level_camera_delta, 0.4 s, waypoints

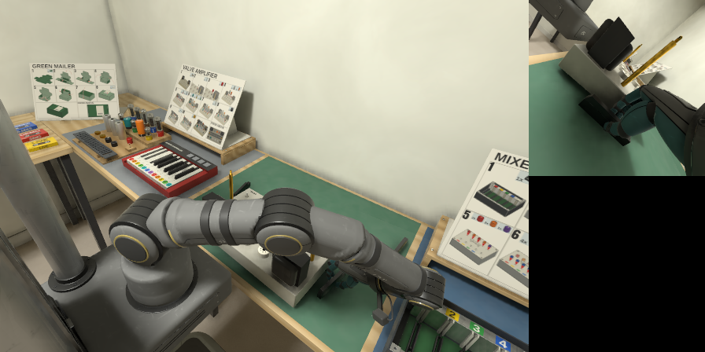R 205 585 412, -22 95 24, -63 -33 70, 13, tips 13 26 105, 18 52 106, 4 52 106. Base. Camera 610, 3 56 83, 100 -5 0

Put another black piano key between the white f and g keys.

R500499500500500500487t503523494i500485495m500491498 B500500500
